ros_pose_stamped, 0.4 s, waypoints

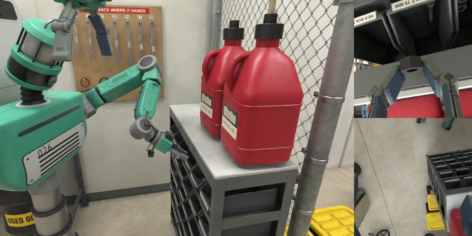R 411 -239 606, 0 0 -100, 0 100 0, 116. L 525 189 183, 76 22 -61, -27 96 1, 25. Base. Camera 632 -599 633, -16 93 -34, 98 17 0
right_pose: {position: {x: 0.4106, y: -0.2391, z: 0.6057}, orientation: {x: 0.000, y: -1.000, z: -0.001, w: 0.001}}
right_gripper: {position: 0.1160}
left_pose: {position: {x: 0.5252, y: 0.1887, z: 0.1826}, orientation: {x: -0.123, y: 0.888, z: 0.065, w: 0.438}}
left_gripper: {position: 0.0250}
base: {forward: 0.0000, left: 0.0000, turn_left: 0.000}

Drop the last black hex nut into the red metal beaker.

right_pose: {position: {x: 0.4106, y: -0.2379, z: 0.6058}, orientation: {x: 0.000, y: -1.000, z: -0.001, w: 0.001}}
left_pose: {position: {x: 0.4841, y: 0.3171, z: 0.2549}, orientation: {x: -0.146, y: 0.898, z: 0.078, w: 0.409}}
left_gripper: {position: 0.0111}
base: {forward: -0.0001, left: 0.0000, turn_left: 0.000}
